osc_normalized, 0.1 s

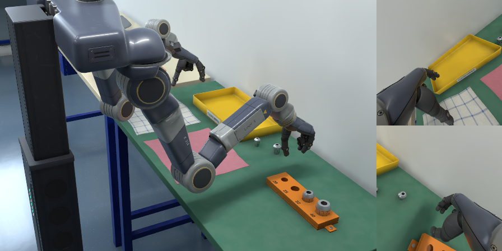R 588 -164 90, 2 -1 -100, 100 0 2, 42, tips 15 19 124, 23 75 125, 6 75 125, -10 40 66, -22 39 60. L 470 333 146, 0 0 -100, -100 0 0, 96, tips 15 12 123, 23 -106 124, 6 -106 125, -10 -40 67, -21 -39 60. Base. Camera -283 -1157 858, 40 78 -48, 90 -44 2

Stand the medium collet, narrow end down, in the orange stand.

[0.039, 0.136, -0.003, -0.001, 0.010, -0.001, 0.13, 0.000, 0.000, 0.000, 0.000, 0.000, 0.000, 0.000, 0.000, 0.000, 0.000, 0.000, 0.000, 0.000, 0.000, 0.000, 0.000, 0.000, 0.000, 0.000, 0.000, 0.000, -1.00, 0.000, 0.000, 0.000, 0.000, 0.000, 0.000, 0.000, 0.000, 0.000, 0.000, 0.000, 0.000, 0.000, 0.000, 0.000, 0.000, 0.000, 0.000]
